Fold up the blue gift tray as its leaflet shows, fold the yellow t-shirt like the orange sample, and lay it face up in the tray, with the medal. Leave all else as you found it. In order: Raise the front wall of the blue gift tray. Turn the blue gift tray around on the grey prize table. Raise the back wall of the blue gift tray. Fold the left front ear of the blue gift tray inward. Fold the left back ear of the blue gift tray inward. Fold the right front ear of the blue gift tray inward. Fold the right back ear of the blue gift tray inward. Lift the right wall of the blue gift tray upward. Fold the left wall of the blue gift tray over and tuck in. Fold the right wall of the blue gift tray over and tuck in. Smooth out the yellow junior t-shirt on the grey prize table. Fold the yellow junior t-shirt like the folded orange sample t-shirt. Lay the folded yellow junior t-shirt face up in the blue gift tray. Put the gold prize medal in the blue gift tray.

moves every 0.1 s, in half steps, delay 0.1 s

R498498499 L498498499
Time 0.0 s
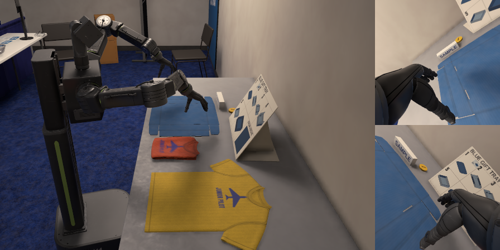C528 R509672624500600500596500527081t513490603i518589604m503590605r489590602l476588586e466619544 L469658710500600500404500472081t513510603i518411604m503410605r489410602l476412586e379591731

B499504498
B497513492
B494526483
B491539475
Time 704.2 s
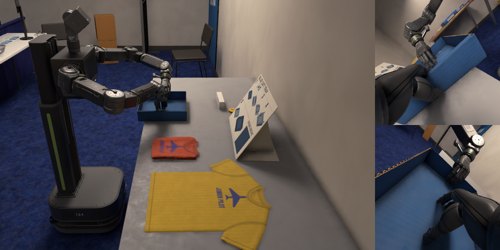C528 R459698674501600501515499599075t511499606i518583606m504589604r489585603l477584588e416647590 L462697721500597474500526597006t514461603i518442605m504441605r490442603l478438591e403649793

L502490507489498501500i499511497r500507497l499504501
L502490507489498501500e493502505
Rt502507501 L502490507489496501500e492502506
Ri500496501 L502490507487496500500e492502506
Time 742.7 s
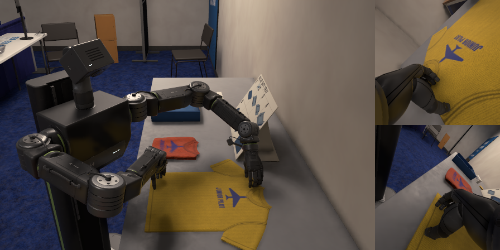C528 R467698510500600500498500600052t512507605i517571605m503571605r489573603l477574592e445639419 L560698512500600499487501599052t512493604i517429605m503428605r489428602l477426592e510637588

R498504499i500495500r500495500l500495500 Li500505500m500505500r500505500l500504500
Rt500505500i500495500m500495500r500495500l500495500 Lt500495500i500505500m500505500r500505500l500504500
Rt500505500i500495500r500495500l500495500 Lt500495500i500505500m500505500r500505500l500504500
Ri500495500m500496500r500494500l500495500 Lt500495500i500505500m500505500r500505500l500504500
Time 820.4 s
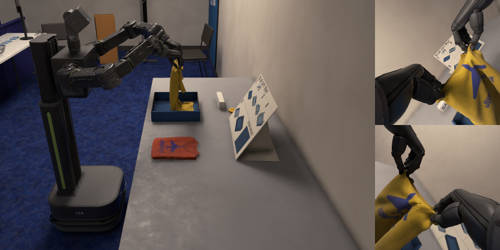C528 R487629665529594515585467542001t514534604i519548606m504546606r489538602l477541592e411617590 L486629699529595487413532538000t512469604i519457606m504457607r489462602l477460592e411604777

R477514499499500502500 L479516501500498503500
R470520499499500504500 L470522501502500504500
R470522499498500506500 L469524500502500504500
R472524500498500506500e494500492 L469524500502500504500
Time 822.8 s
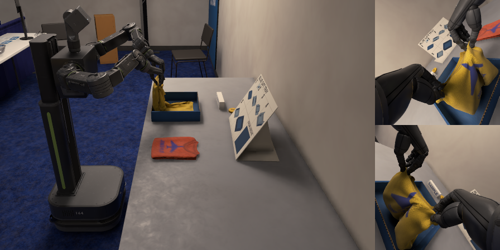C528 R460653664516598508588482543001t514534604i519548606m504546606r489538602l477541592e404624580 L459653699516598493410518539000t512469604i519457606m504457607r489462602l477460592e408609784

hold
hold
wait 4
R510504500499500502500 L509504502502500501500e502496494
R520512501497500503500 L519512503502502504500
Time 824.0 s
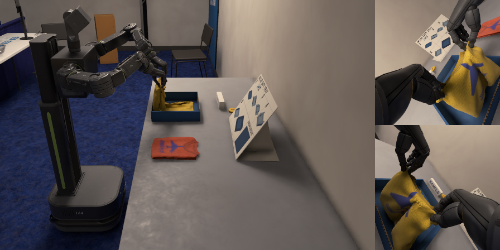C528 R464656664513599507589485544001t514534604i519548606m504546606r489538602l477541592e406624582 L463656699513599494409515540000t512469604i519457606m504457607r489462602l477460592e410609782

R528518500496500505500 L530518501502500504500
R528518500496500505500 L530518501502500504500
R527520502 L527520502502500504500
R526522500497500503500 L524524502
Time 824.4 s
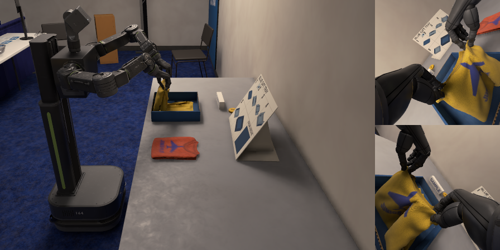C528 R469659664510599505589489544001t514534604i519548606m504546606r489538602l477541592e409625585 L468659699510599495409511540000t512469604i519457606m504457606r489462602l477460592e412611780

R523524501 L523526501503500503500
R523526501497500503500 L523526501
R523526501 L523526501503500503500
R523526501499500504500 L524526502500500503500
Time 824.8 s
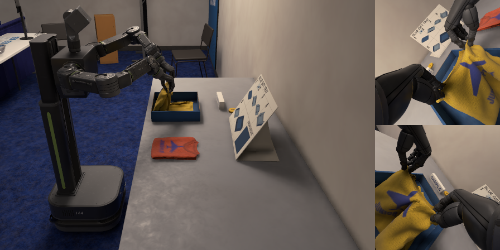C528 R474664665508600503589492544001t514534604i519548606m504546606r489538602l477541592e412627588 L474664699508600497409508540000t512469604i519457606m504457606r489462602l477460592e415614777

R524526499 L523526504500500503500
R523526501 L522526502500500503500
R523526501499500502500 L523526501503500503500
R523526501497500503500 L523526501503500503500e513512482
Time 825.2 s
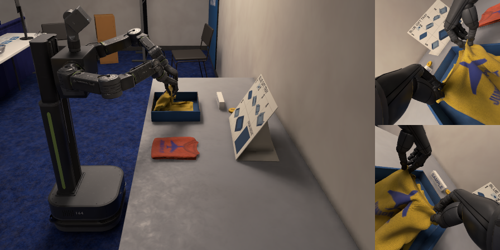C528 R478668665506600503589494544001t514534604i519548606m504546606r489538602l477541592e413629589 L477668699506600497409507540000t512469604i519457606m504457606r489462602l477460592e416616776

R524524499 L523526501e511512483
R523524501497500503500 L523526501500500503500e511512483
R521526499 L522526502
R520528501499500502500 L522528502500500503500
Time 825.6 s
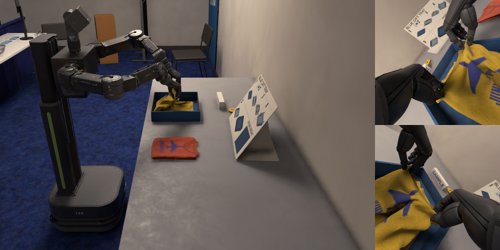C528 R483673665503600502589496545001t514534604i519548606m504546606r489538602l477541592e416631593 L482674699504600498409504541000t512469604i519457606m504457606r489462602l477460592e419619773

R520528501499500502500 L520528501502500501500
R520528501 L520528501502500501500
R518528500 L519530503502500501500
R518528500499500502500 L519530503
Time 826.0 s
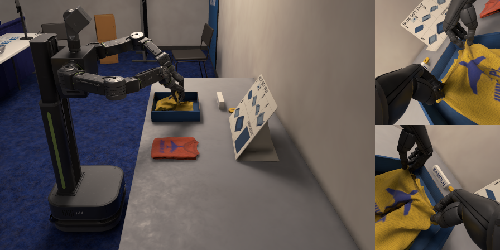C528 R487679665502600501589498545001t514534604i519548606m504546606r489538602l477541592e418633595 L486679700502600499409502541000t512469604i519457606m504457606r489462602l477460592e420622770

R518528500 L518528500
R518530500 L518528500502500501500
R520530501499500502500 L520528501
R520528501 L519530503502500501500
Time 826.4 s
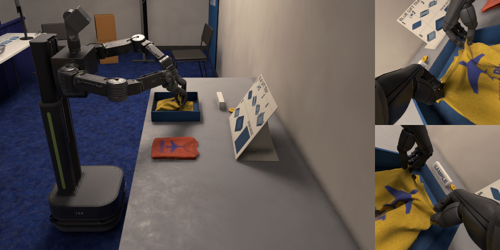C528 R491684665501600501589499545001t514534604i519548606m504546606r489538602l477541592e419636598 L490684700501600500409501541000t512469604i519457606m504457606r489462602l477460592e422625767

R518528500e510508519 L519528503
R517526501 L517526501e508516481
R511516499 L512518502500500500500
R506506499
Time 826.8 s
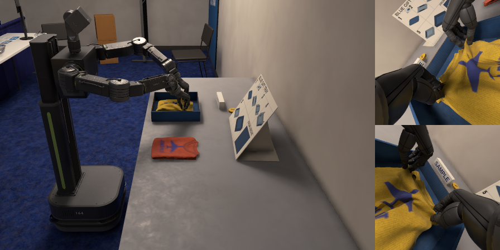C528 R494689665500600500589500545001t514534604i519548606m504546606r489538602l477541592e420637600 L493689700500600500409500541000t512469604i519457606m504457606r489462602l477460592e423628766

hold
hold
R497500500499500502500
hold
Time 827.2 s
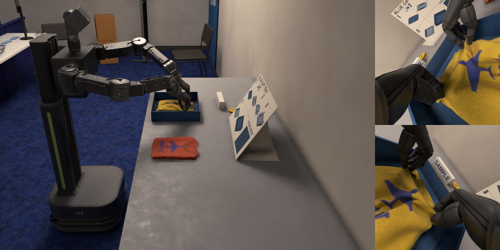C528 R495690665501600500589499545001t514534604i519548606m504546606r489538602l477541592e421637601 L494690700500600500409500541000t512469604i519457606m504457606r489462602l477460592e423628765

hold
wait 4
R487478500500500497500 L487480500
R477458499501500496500 L476460501500502497500
R467442499501498496500 L469444500498502496500
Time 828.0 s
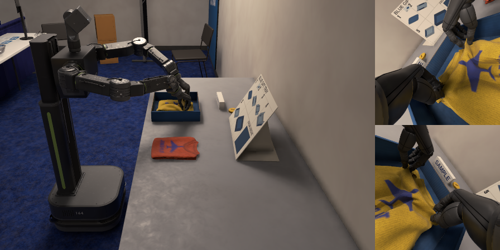C528 R494689665500600500589500545001t514534604i519548606m504546606r489538602l477541592e421637601 L494689700500600500409500541000t512469604i519457606m504457606r489462602l477460592e423628765

R466438497501498496500 L464440499498504496500
R464440499503498497500 L466440500
R467440499503498497500 L466440500498504496500
R467440499504496495500 L469440500498504496500e484470523
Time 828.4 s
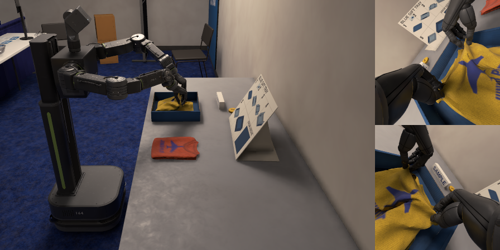C528 R489678665503600501589496546001t514534604i519548606m504546606r489538602l477541592e417632595 L488678700503600499409503542000t512469604i519457606m504457606r489462602l477460592e420622771

R470438499502494494500 L469440500497506495500e483466520
R470436499504492493500 L472438500497508495500
R473436498504490493500l500499499 L472438500495510493500
R474436500505488494500i497475487 L473436501495510493500
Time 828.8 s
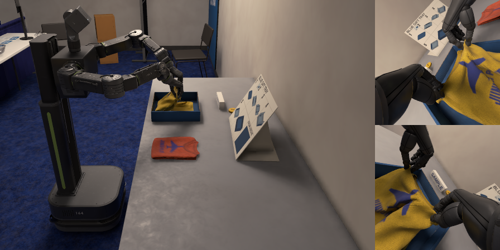C528 R484669665506600503587493548001t514534604i519548607m504546606r489538602l477541592e415629592 L484669699506600497411507545000t512469604i519457606m504457606r489462602l477460592e418617774

R474436500505488494500 L473438501495510493500
R474436500505490494500 L475436502495510493500
R474436500504490493500 L474438500495512493500
R474436500504490493500 L477436502496512492500
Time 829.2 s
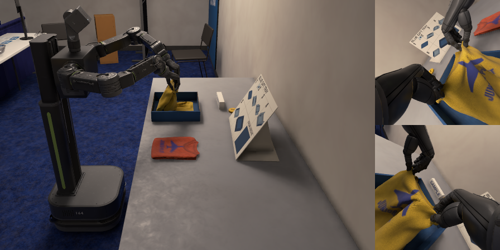C528 R480657665511599507583487554001t514534604i518548607m504546606r489538602l477540591e412625587 L479657699511599493415513550000t512469604i519457606m504457606r489462602l477460592e414613779

R480434499505490491500 L479438501495512493500
R487434500506490492500e491480492 L489436501495510493500e485480511
R497434500506490492500e494480498 L497434500494510492500
R504434498505490494500e499478504 L504434501494510492500
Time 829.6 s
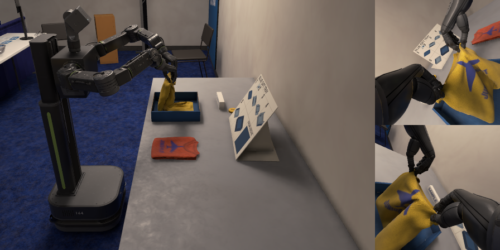C528 R477647665515598510580482558000t514534604i518548607m504546606r489538602l477540591e410623586 L476647699514598490418517555000t512469604i519457606m504457606r489462602l477460592e411611781

R506434499505490494500 L507434504494510492500
R506434499506490492500 L507434504495508493500
R506434499506490492500 L506434502494508492500
R506434499506490492500 L504434501494510492500
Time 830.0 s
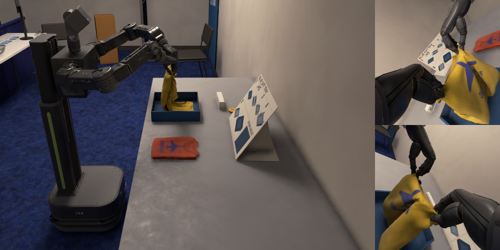C528 R479635665518597515575476562000t514534604i518548607m504546606r489538602l477540591e409619586 L478635699518597486423523559000t512468604i519457606m504457606r489462602l477460592e410608781

R507434498506490492500 L506434502494510492500
R506434499506490492500 L506434502494510492500
R506434499506490492500t504536477 L506434502494508492500e499486492
R506434499506492492500 L506434502494508492500e500486490
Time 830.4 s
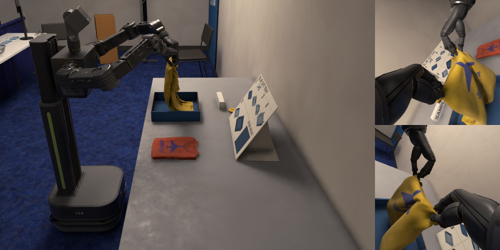C528 R480625665521596519570471565000t514534604i518548607m504546606r489538602l477540591e410617588 L479625699521596481427528562000t512468604i519456606m504457606r489462602l477460592e410607781

R506432499506492492500 L507434501494510492500e502488488
R508434499508492494500 L507434501494510492500
R510434500508492494500 L509436502494508492500
R511436499508492494500 L510436503492506494500
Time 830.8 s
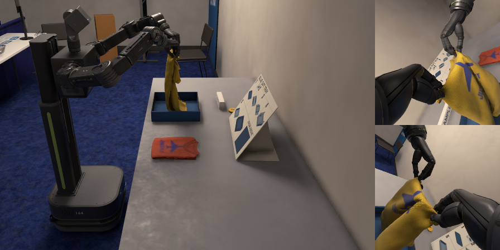C528 R482613665524594524565466568000t514534604i518548607m504546606r489538602l477540591e411614590 L481613699524594477432534565000t513468604i519457606m504457606r489462602l477460592e410604779

R511434499506494492500e508478522 L512436502492506494500
R511436499506494492500e506476524 L512434502492506494500
R510436500508494494500 L512434502494506492500
R510434500508494494500 L512434502494506492500
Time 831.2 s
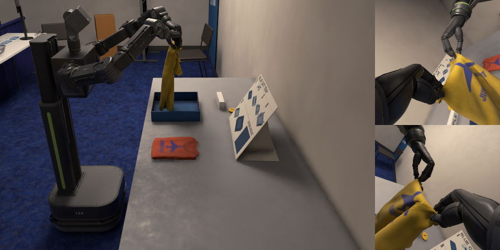C528 R484602665526592529561461569000t515535604i518549607m504546606r489538602l477540591e412611594 L484602699527592472436539566000t513468604i519456606m504457606r489462602l477460592e411602776

R511434499508494494500 L512436502494508492500
R511434499506494492500 L512436502492508494500
R511436499506494492500 L512436502492506494500
R510436500506492492500 L510436500492506494500e504480464
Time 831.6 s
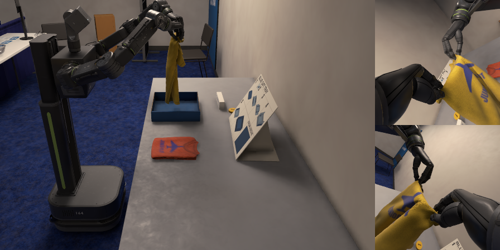C528 R487591665528590535557456569000t515535604i518549607m504546606r489538602l477540591e414607599 L486591699529590467441544567000t513468604i519456606m504457606r489462602l477460592e412600771

R508440499508494494500 L509440502494506492500
R506456499505496494500 L506458502495504493500
L502478501i495526486
hold
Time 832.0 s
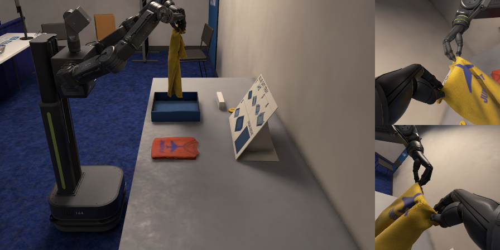C528 R489581665530587539553451569000t515535604i518549607m504546606r489538602l477540591e415603605 L488581699531587462445549568000t513468604i519456606m504457606r489462602l477460592e413597766

hold
hold
Lm501514492
hold
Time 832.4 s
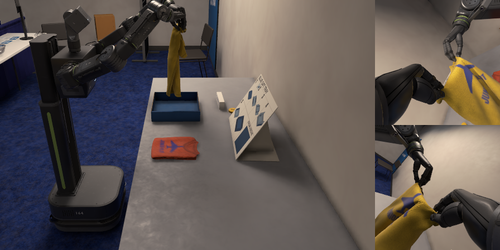C528 R489580665530587539552450569000t515535604i518549607m504546606r489538602l477540591e415602606 L489580699531587462445549567000t513468604i519457606m504457606r489462602l477460592e413597766

hold
Lt506463477
hold
hold
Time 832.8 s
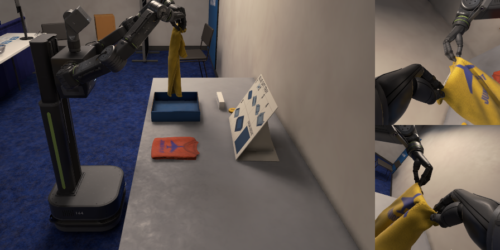C528 R489580665530587539552450569000t515535604i518549607m504546606r489538602l477540591e415602606 L489580699532587462445550567000t513468604i519457606m502459606r489462602l477460592e413597766

hold
hold
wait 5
B500498500
B501494500
